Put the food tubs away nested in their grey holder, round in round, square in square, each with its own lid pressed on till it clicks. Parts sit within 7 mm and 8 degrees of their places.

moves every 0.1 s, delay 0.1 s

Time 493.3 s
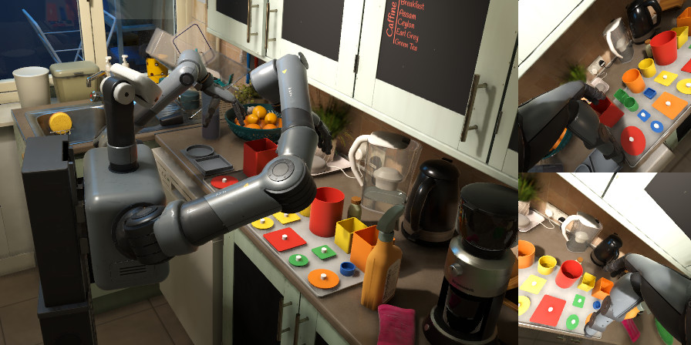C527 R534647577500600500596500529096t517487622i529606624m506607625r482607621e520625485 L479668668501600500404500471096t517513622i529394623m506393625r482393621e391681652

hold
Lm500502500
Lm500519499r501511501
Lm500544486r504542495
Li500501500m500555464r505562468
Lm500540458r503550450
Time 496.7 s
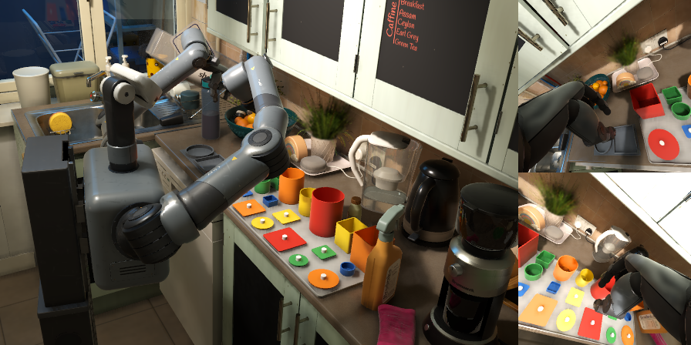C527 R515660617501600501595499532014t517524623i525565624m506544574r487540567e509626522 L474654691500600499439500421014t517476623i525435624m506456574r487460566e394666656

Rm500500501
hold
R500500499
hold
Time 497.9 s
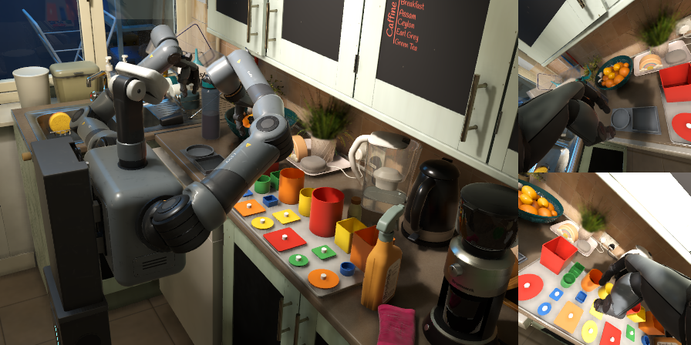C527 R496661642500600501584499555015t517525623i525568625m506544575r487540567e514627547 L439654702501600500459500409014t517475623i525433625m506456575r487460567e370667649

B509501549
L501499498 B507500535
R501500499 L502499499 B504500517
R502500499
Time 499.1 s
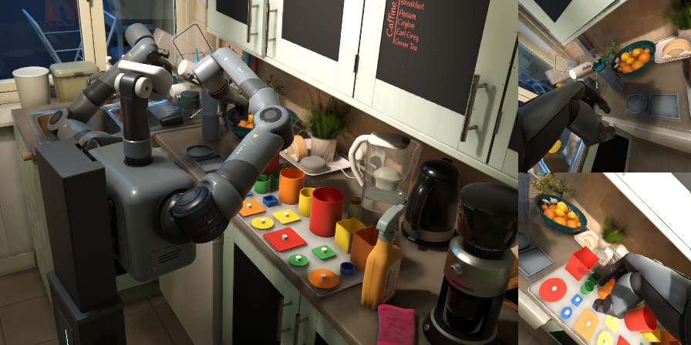C527 R486666650500600501577499564011t517527623i525564624m506544575r487540567e516629559 L424653704501600500469500405014t517475623i525433625m506456575r487460567e361666644

R501538499t500504499i499495499
R500542500t501513496i499487495m500500498r500500498
R500544500t500499500i500499500m500500501r500500501
R500545499t501506499i500495499m500500499r500500499
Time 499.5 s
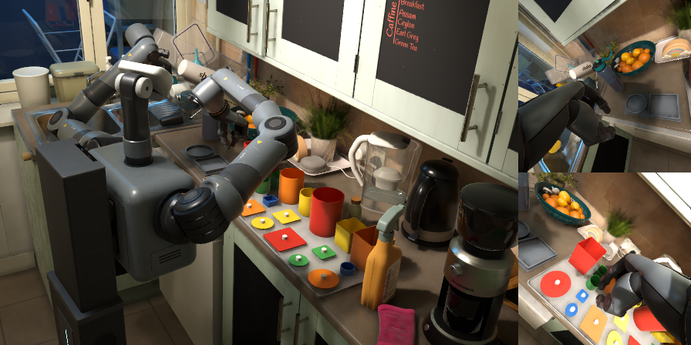C527 R487684650500600501577499564000t517536621i524554622m506544573r487540565e519636560 L424653705501600500469500405014t517475623i525433625m506456575r487460567e361666644

R501546499500501500500t499493503i501510503m500500502r500500501
R501545499m500500501r500500501
R500543499e502522504
R500540499
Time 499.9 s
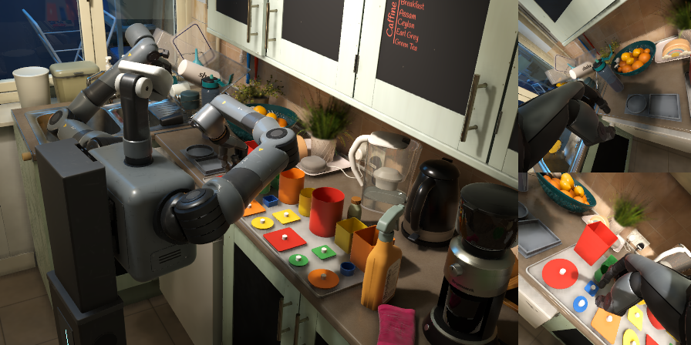C527 R487704650500600501578499563008t517530624i525563624m506544575r487540567e520645561 L424653705501600500469500405014t517475623i525433625m506456575r487460567e361666644

R500536499
R501527500
R501519500
R500511500
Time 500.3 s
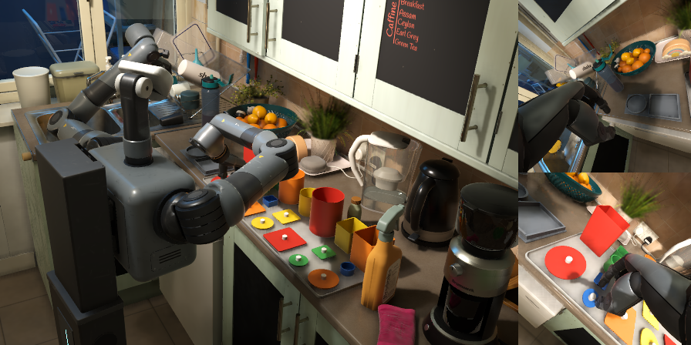C527 R487716650500600501578499563009t516529624i525564625m506544575r487540567e519650562 L424653705501600500469500405014t517475623i525433625m506456575r487460567e361666644

hold
R500501499
hold
hold
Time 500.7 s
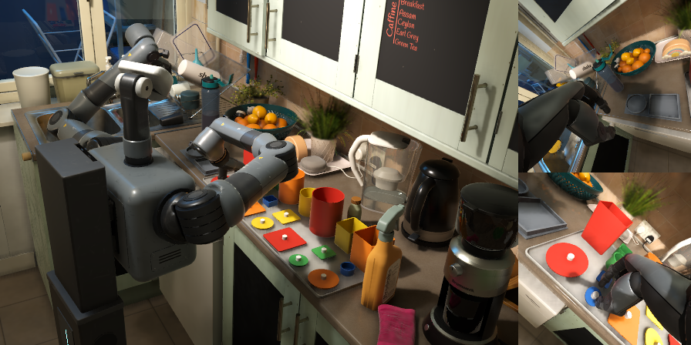C527 R487718650500600501578499563009t516529624i525564625m506544575r487540567e519651563 L424653705501600500469500405014t517475623i525433625m506456575r487460567e361666644

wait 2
R501506500
R502513500
R501513500
R500508500
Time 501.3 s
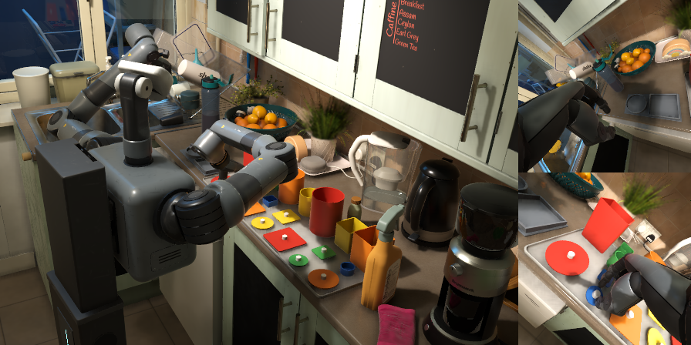C527 R488721650500600501578499563009t516529624i525564625m506544575r487540567e519653563 L424653704501600500469500405014t517475623i525433625m506456575r487460567e361666644

R500504500
hold
Rt501500500
hold
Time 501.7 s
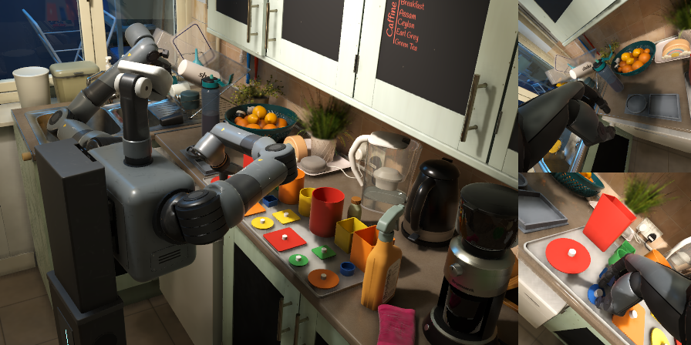C527 R488722650500600501578499563008t516529624i525564625m506544575r487540567e519653563 L424653704501600500469500405014t517475623i525433625m506456575r487460567e361666644

Rt501504500i500498501
R500502500t501505500i500496500
R500500500t500506500i499495500
Rt500507499i500499499
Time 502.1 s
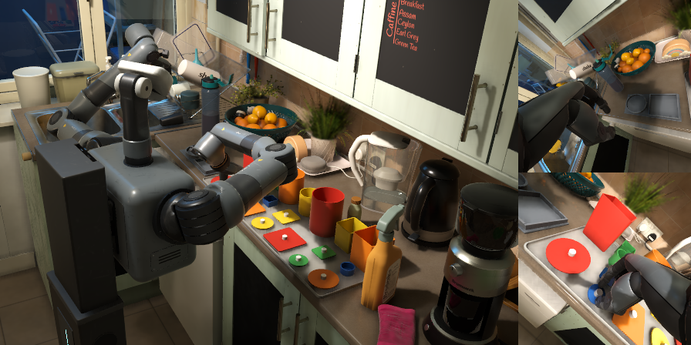C527 R487722650500600501578499563006t516531624i525563626m506544575r487540567e519653563 L424653704501600500469500405014t517475623i525433625m506456575r487460567e361666644

Rt501504499i500494498
Rt501509497i499489496m500500498r500500498
Rt502513496i499484495m500500497r500500497
Rm500500497r500500497
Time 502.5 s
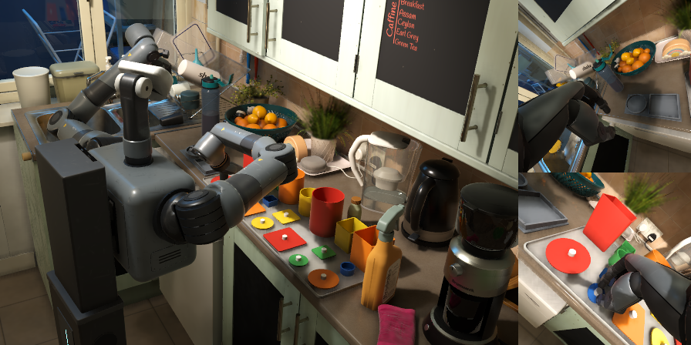C527 R488722650500600501578499563000t516535623i525559624m506544573r487540565e519653563 L424653704501600500469500405014t517475623i525433625m506456575r487460567e361666644

Rt502509497i499491497m500500497r500500497
Rt502505499i500496499m500500497r500500497
Rt502503499i500497499m500500497r500500497
Rm500500497r500500497
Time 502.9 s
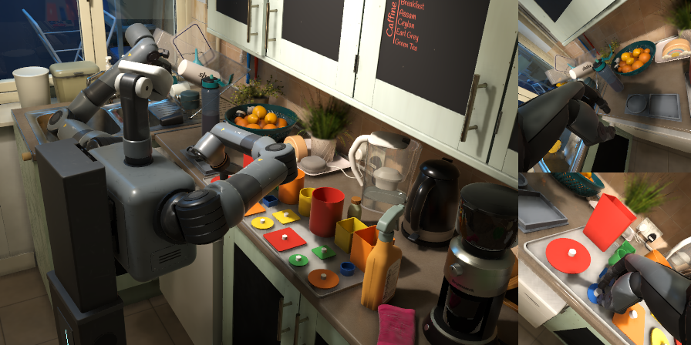C527 R488722650500600501578499563000t516535623i525559624m506544569r487540561e519653563 L424653705501600500469500405014t517475623i525433625m506456575r487460567e361666644

Rm500500497r500501498
hold
hold
R500493499
R500486499
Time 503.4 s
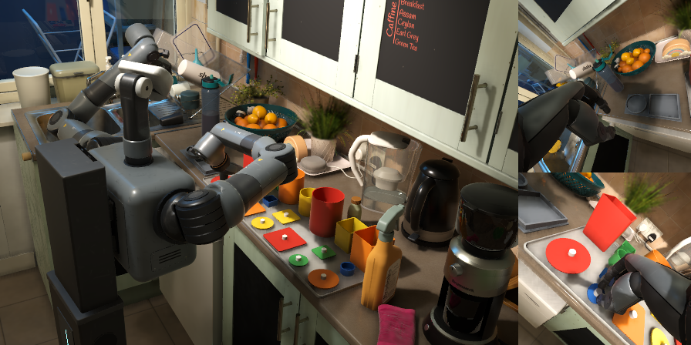C527 R488722650500600501578499563001t516534623i525559624m506544566r487541559e519652563 L424653705501600500469500405014t517475623i525433625m506456575r487460567e361666644

R502483497500502500500
R506484494500503500500
R511487488499506500500
R516490481499509500500
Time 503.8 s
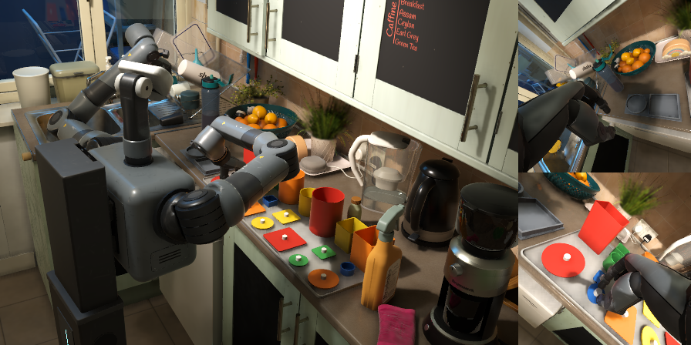C527 R489715648500600501580499560001t516534623i525559624m506544566r487541559e522649561 L424653705501600500469500405014t517475623i525433625m506456575r487460567e361666644

R522493474500512500500
R527495468500514500500t502506498i500495498m500500499r500501499e521497481
R531496464500516500500t502507498i500493498
R534496461499518500500t502508498i500492498m500501498r500501498
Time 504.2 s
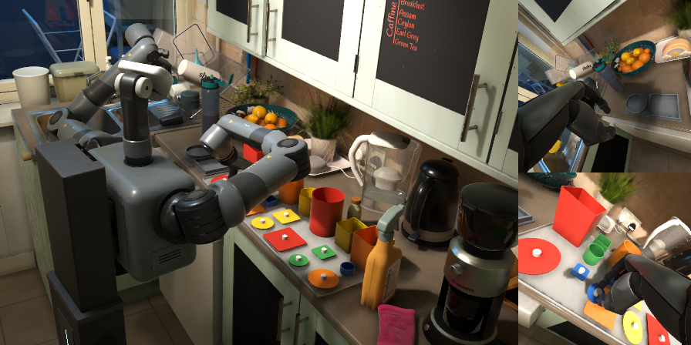C527 R499712636500600501590499544000t516534623i525559624m506544566r487542559e530646552 L424654705501600500469500405014t517475623i525433625m506456575r487460567e361666644

R535497459499519500500t502509498i499491497
R534498459499519500500t502511497i499490496r500501499
R534498459499519500500i499489496m500500499
R534499460499519500500t502512496
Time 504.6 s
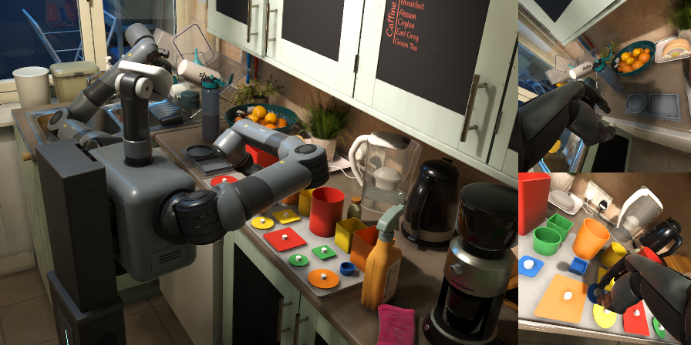C527 R514710618500600501598500517000t516535623i524558624m506545564r486543557e539644539 L424653705501600500469500405014t517475623i525433625m506456575r487460567e361666644

R535499460499519500500t503512496
R535499459499519500500e512491469
R535498459499519500500e510488467
R534498459499519500500
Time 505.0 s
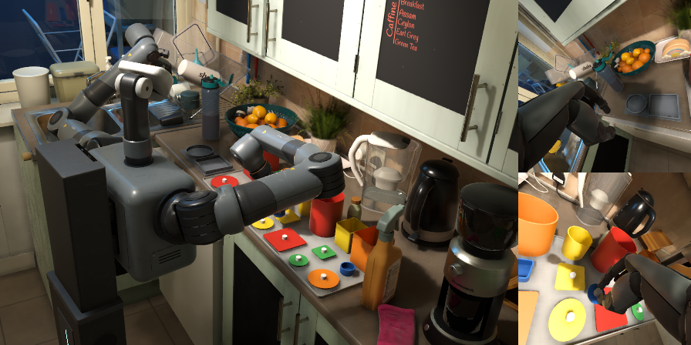C527 R528710600500600501599500489000t515536623i524558624m506545563r486543557e545641525 L424653705501600500469500405014t517475623i525433625m506456575r487460567e361666644

R534498460499520500500
R534499460500519500500e505493466
R534499460500519500500e502488466
R534499460499519500500t503507498i499492497r500500499e501492466
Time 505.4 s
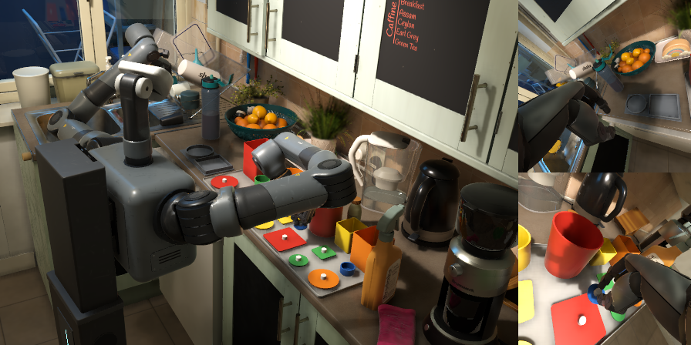C527 R541709584500600501593500464000t515536623i524558624m506545563r486543557e547639513 L424653705501600500469500405014t517475623i525433625m506456575r487460567e361666644

R534499460499519500500t504508498i499491497e500497467
R534500460499518500500t504504499i500495498
R532501463500517500500t503504499m500500501r500500501
R529503466500516500500r500499502
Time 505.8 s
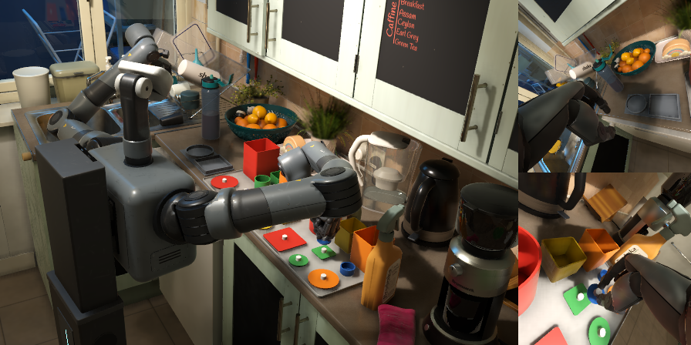C527 R557709564500600501578500437001t517535623i525558624m506545563r486543556e546637494 L424653705501600500469500405014t517475623i525433625m506456575r487460567e361666644

R523505472499513500500t501505499m500500502
R518507479499510499500i500495499
R512509486500507499500
R507510492500504500500
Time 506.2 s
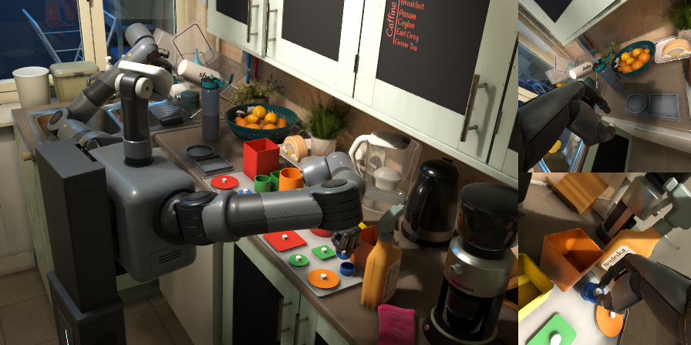C527 R567712553501600501565500424001t517534623i525558625m506545565r487542558e546639487 L424653704501600500469500405014t517475623i525433625m506456575r487460567e361666644

R504507496
R501503499
hold
hold
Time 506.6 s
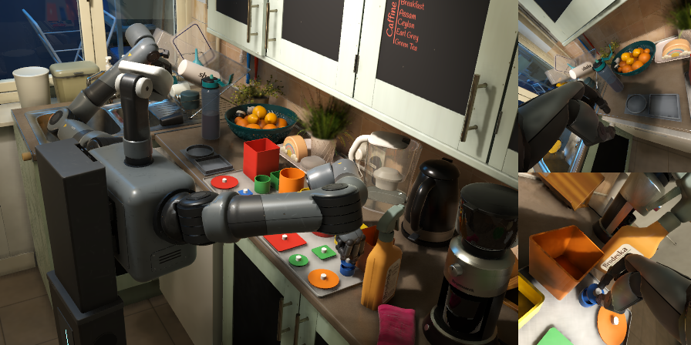C527 R568714551500600501563500422001t517534623i525558625m506545566r487542558e546640487 L424653704501600500469500405014t517475623i525433625m506456575r487460567e361666644

R500501500
hold
R500500500
hold
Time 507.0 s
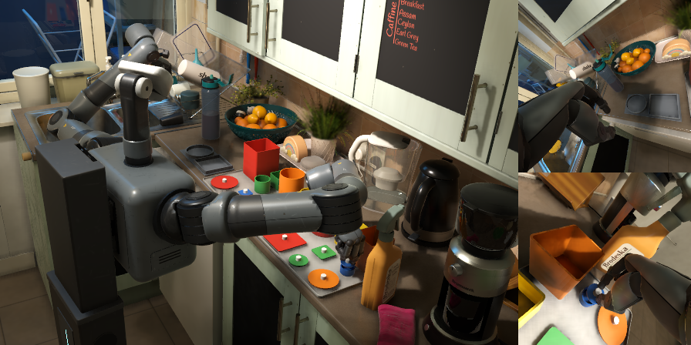C527 R568714551500600501563500422001t517534623i525558625m506545566r487542558e546640487 L424653704501600500469500405014t517475623i525433625m506456575r487460567e361666644

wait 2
R500500501
R501501503
R501503502
R501505501
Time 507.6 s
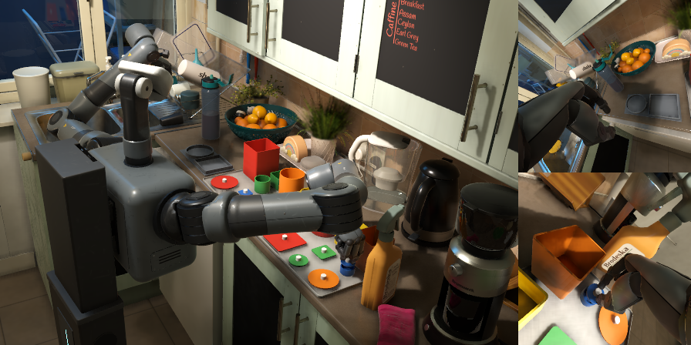C527 R568715552500600501563500422001t517534623i525558625m506545566r487542558e546640488 L424653704501600500469500405014t517475623i525433625m506456575r487460567e361666644

R500507500
R500508500
R500509500
R500510500
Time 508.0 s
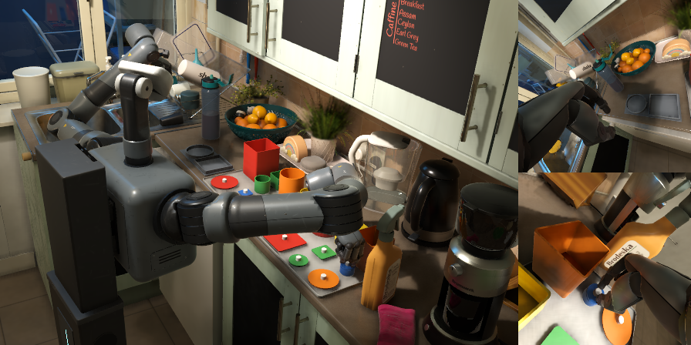C527 R568718552501600501563500422001t517534623i524558625m506545566r487542558e547641489 L424653704501600500469500405014t517475623i525433625m506456575r487460567e361666644

R500513499t501506499
R500517499t501506498i500493497
R500517499t501508498i499492497m500500499r500501499
Rt501509497i499490496m500500498
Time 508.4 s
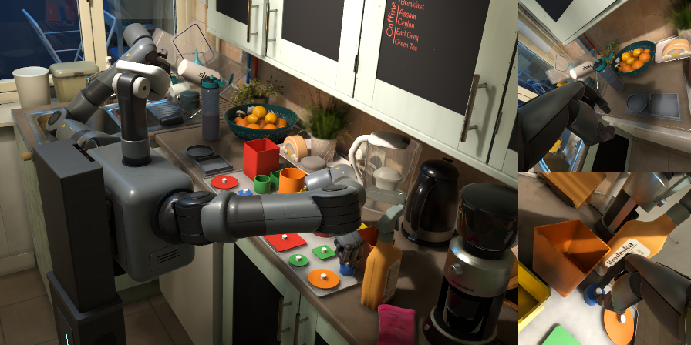C527 R568718552502600502563500422001t516535623i525559624m506545565r486543557e547642489 L423653704501600500469500405014t517475623i525433625m506456575r487460567e361666644

Rt502510497i499489496
Rt502512497i499488496
R501515499
R501510499
R501504498r500500499
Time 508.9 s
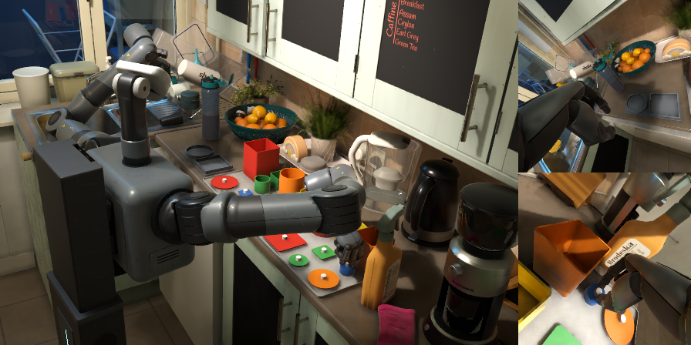C527 R568718553502600502563500422000t516535623i525558624m506545564r486543557e547642489 L423653704501600500469500405014t517475623i525433625m506456575r487460567e361666644

R501502499
R501500499
R500495499
R499488500
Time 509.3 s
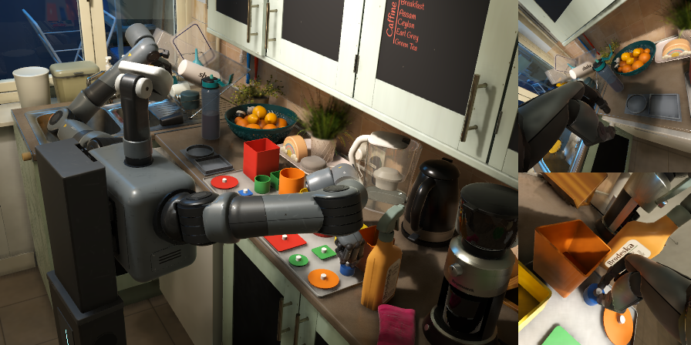C527 R568717552500600501563500422000t515536623i524558624m506545564r486543556e546641489 L424653704501600500470500405014t517475623i525433625m506456575r487460567e361666644

R497484503500499500500t503507498i500492498
R495483506500497500500t503504499i500496499r500500501 L501500500
R490484512500494500500i500495498m500500501 L500500500
R485486519500492500500t502504499r500499502
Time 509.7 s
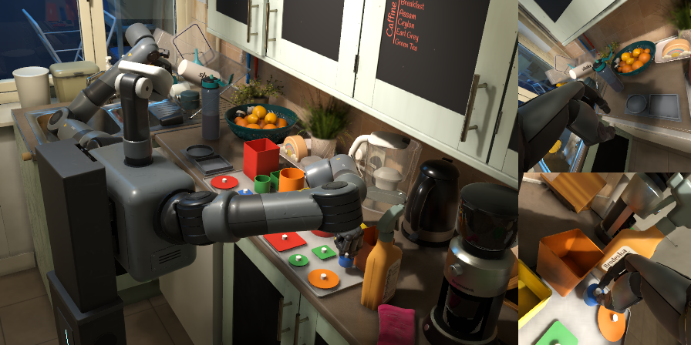C527 R566710555500600501567500425000t516535623i525558625m506545564r486543557e546639489 L424653704501600500469500405014t517475623i525433625m506456575r487460567e361666644

R479488527500488500500m500500502
R475489533500485500500e501492524
R472489538500483500500
R470490541500482501500
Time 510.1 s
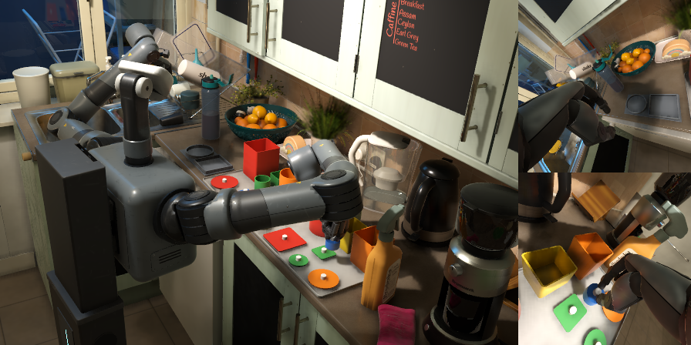C527 R557706567501600501579500438000t516535623i524558624m506545566r487542558e547637496 L424653704501600500469500405014t517475623i525433625m506456575r487460567e361666644

R470491542500482501500
R472492543501482500500
R473492544501481500500
R474493544500481500500t501506498
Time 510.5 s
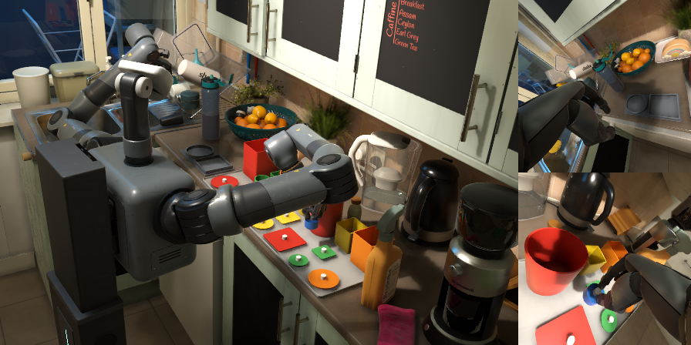C527 R544701589500600501594501466000t516535623i524558624m506545566r487542558e546635514 L424653704501600500469500405014t517475623i525433625m506456575r487460567e361666644

R475495544500481500500
R476496545501481500500t501507498i500493498m500500499
R477497546501482500500t501508498i499492498r500501499
R478498546501482500500t502509497i499491497m500500498
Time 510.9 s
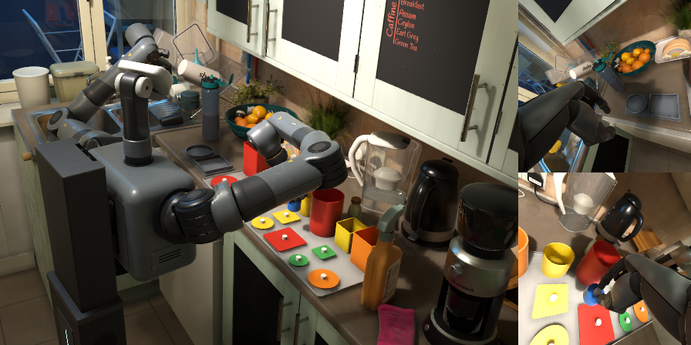C527 R533699609500600500600500494000t515535623i524558625m506545565r487542558e541635529 L424653704501600500469500405014t517475623i525433625m506456575r487460567e361666644

R479500546501481500500t502510497i499489496
R480500547501481500500t503512496i499488495r500500499
R481501548501481500500
R482501548501481500500
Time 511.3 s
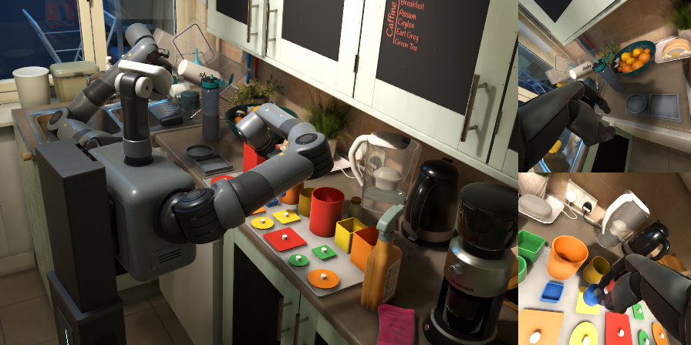C527 R524699630500600500597500522000t515536623i524557624m506545564r486543557e535636543 L424653704501600500469500405014t517475623i525433625m506456575r487460567e361666644

R484501549501481500500
R485502549502482500500
R487503546502483500500
R489503542501484500500
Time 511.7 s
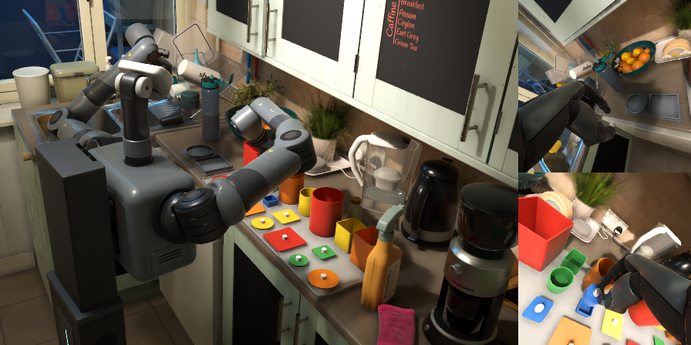C527 R518700651500600500588500548000t515536623i524557624m506545564r486543557e526640555 L424653705501600500469500405014t517475623i525433625m506456575r487460567e361666644

R492504535501487500500
R494505528502490500500
R497505518502493500500
R499505510501496500500
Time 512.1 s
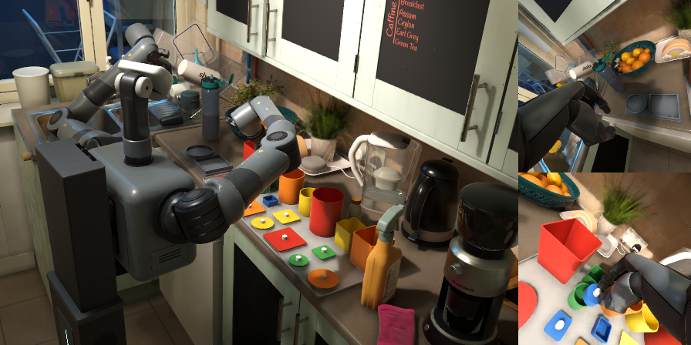C527 R515702663500600500579500562000t515536623i524557624m506545564r486543557e520645562 L424653705501600500469500405014t517475623i525433625m506456575r487460567e361666644

R500504505t503510497i499490496
R501503502t503506499i499494498
Rt503505499i499495498m500500501
Rr500500501
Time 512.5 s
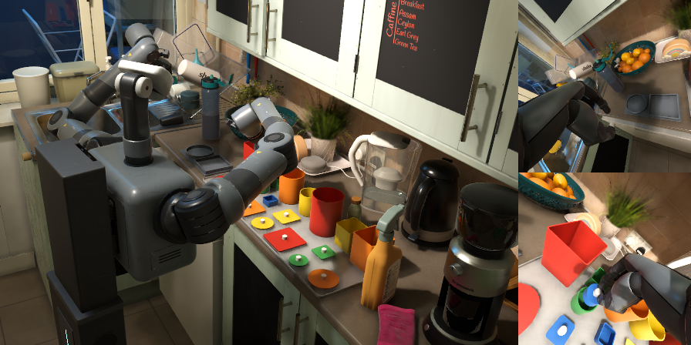C527 R515704665500600501578500563000t515535623i524557624m506545564r486543557e519646562 L424653705501600500469500405014t517475623i525433625m506456575r487460567e361666644

hold
R500500499m500500501r500499502
hold
hold
R500501499
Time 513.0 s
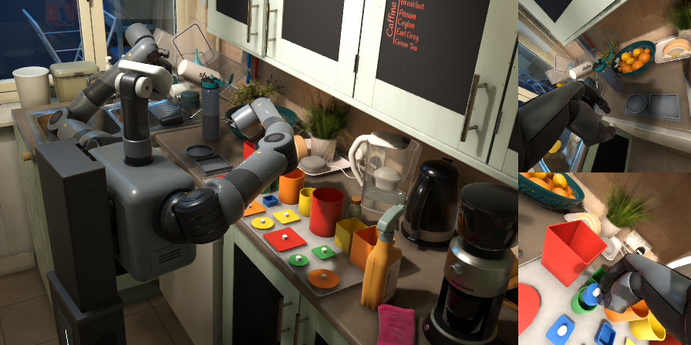C527 R515704665500600501578499562000t516535623i524558624m506545565r487542559e519646562 L424653705501600500469500405014t517475623i525433625m506456575r487460567e361666644

R499503498
R499504498
R499505499
R500508500
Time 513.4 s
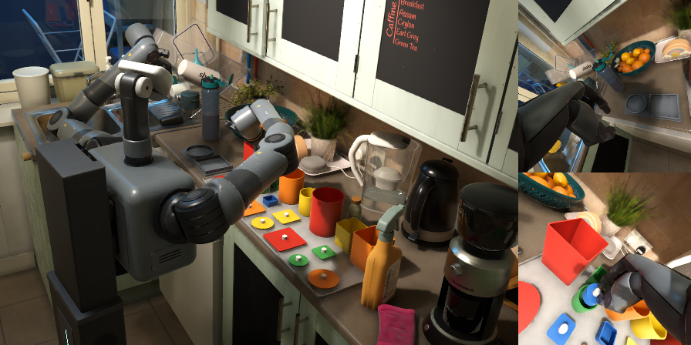C527 R514705664500600501578499562000t516535623i524558624m506545565r487542559e519646562 L424653704501600500469500405014t517475623i525433625m506456575r487460567e361666644

R500512500
R500516500
R499518499
R500515499
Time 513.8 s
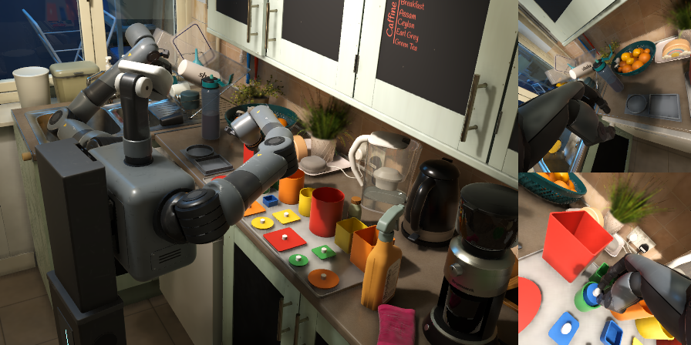C527 R514712664500600501578500562000t516535623i524558624m506545565r487542559e519649563 L424653705501600500469500405014t517475623i525433625m506456575r487460567e361666644

R500509500
R500504500
hold
hold
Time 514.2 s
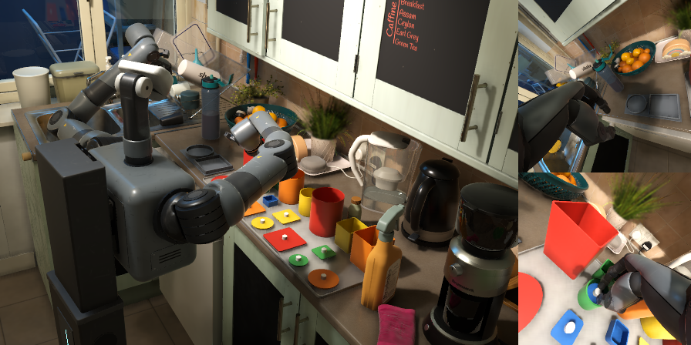C527 R514715664500600501578499562000t516535623i524558624m506545565r487542559e519651563 L424653705501600500469500405014t517475623i525433625m506456575r487460567e361666644

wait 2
Rt502504499i500496499
Rt501501500i500499500
Rt500499500i500501500
Rt500499500
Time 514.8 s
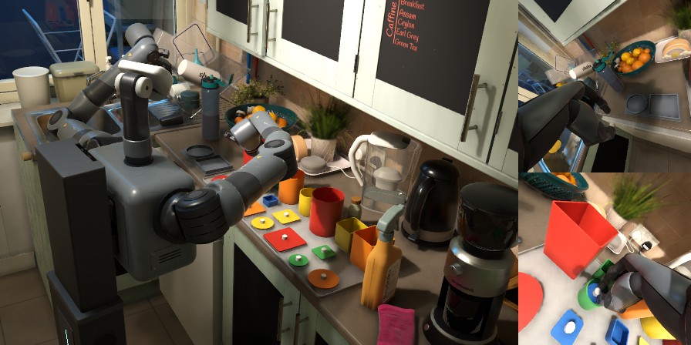C527 R514715664500600501578499562001t516534624i525559625m506545565r487542559e519651563 L424653705501600500469500405014t517475623i525433625m506456575r487460567e361666644

Rt500498500i500502500
Rt500498500i500502500
Rt500497500m500499502r500499502
hold
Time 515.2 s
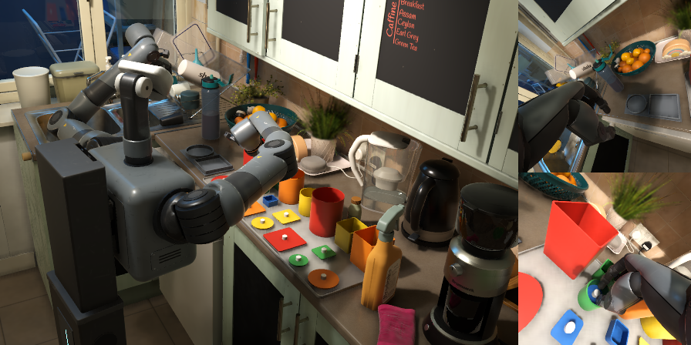C527 R514715664500600501578499562004t516532623i525560625m506545566r487541559e519650563 L424653705501600500469500405014t517475623i525433625m506456575r487460567e361666644

R500499500m500500502
R500497500t500498500
R500496500i500502500
R501494499i500501500m500500501r500500501
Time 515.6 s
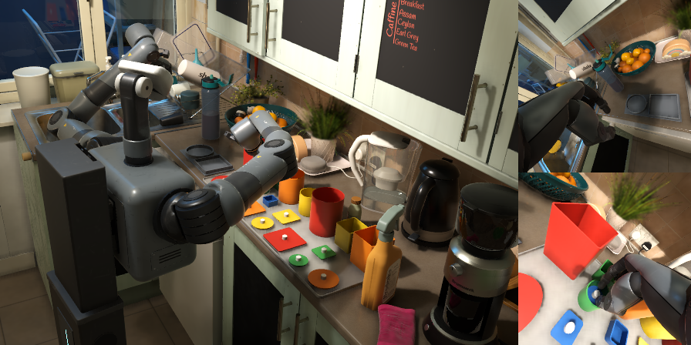C527 R514714664500600501578499562006t516530623i525561625m506545568r487541561e519650563 L424653705501600500469500405014t517475623i525433625m506456575r487460567e361666644

R501493499m500499504r500500503
R500495500m500499505r500500504
Rm500500505r500500504
Ri500501500
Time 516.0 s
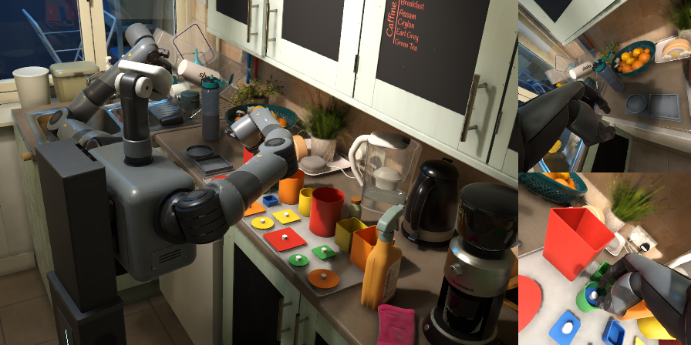C527 R514712664500600501578499562006t516530623i525562625m506543572r487541564e519649563 L424653704501600500469500405014t517475623i525433625m506456575r487460567e361666644

Rm500500502r500500502
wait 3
R500495500t500499500i500501500
R500490499
R502485496t501499500
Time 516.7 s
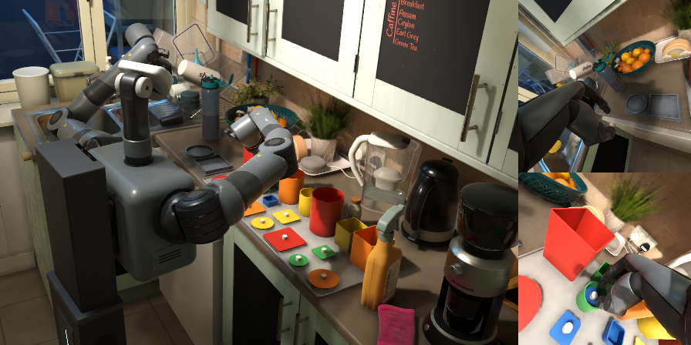C527 R514710664500600501578499562007t516530623i525563625m506544575r487541566e519648562 L424653705501600500469500405014t517475623i525433625m506456575r487460567e361666644

R503483492
R507481485500501500500
R510480478500503500500
R514480469499504500500
